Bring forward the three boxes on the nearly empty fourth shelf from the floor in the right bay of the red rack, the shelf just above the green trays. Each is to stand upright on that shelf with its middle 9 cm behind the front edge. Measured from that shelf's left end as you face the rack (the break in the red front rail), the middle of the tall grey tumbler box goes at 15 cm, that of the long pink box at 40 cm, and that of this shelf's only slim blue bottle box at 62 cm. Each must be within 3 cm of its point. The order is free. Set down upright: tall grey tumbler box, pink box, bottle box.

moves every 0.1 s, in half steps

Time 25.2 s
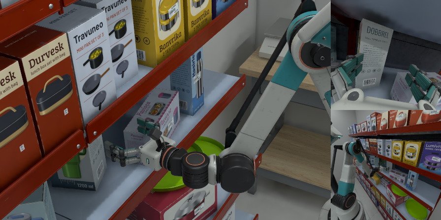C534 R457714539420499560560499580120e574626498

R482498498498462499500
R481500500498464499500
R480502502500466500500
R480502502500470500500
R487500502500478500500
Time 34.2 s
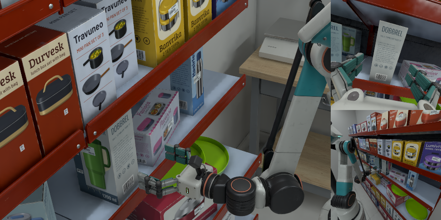C534 R479718512415500552552500585120e579624488

done
